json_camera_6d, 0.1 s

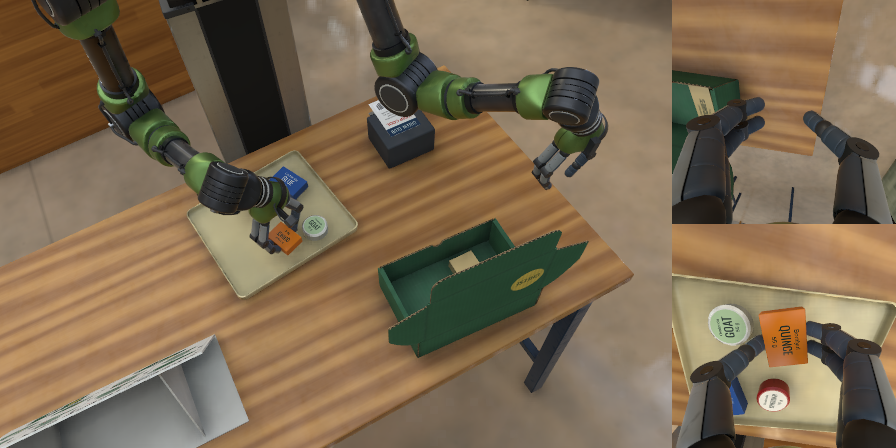R -110 23 1283, 18 59 78, -70 64 -32, 40, tips 0 -27 145, 12 29 147, -12 31 146. L 432 -96 1194, -6 58 81, 92 -28 27, 42, tips 0 31 146, 12 -29 147, -12 -29 147. Base. Camera 1141, -10 -53 -84
{"right": {"position": [-0.110, 0.023, 1.283], "rotation": [0.693, 0.489, -0.531, -0.698, 0.638, -0.324], "gripper": 0.040, "thumb": [0.000, -0.027, 0.145], "index": [0.012, 0.029, 0.147], "middle": [-0.012, 0.031, 0.146]}, "left": {"position": [0.432, -0.096, 1.194], "rotation": [-0.389, -0.761, 0.519, 0.919, -0.284, 0.272], "gripper": 0.042, "thumb": [0.000, 0.031, 0.146], "index": [0.012, -0.029, 0.147], "middle": [-0.012, -0.029, 0.147]}, "base": [0.000, 0.000, 0.000]}

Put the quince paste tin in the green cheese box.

{"right": {"position": [-0.051, 0.025, 1.241], "rotation": [0.631, 0.545, -0.551, -0.760, 0.578, -0.298], "gripper": 0.026, "thumb": [0.000, -0.016, 0.142], "index": [0.012, 0.015, 0.143], "middle": [-0.012, 0.025, 0.145]}, "left": {"position": [0.432, -0.095, 1.194], "rotation": [-0.389, -0.761, 0.520, 0.919, -0.283, 0.273], "gripper": 0.042, "thumb": [0.000, 0.031, 0.146], "index": [0.012, -0.029, 0.146], "middle": [-0.012, -0.029, 0.147]}, "base": [0.000, 0.000, 0.000]}
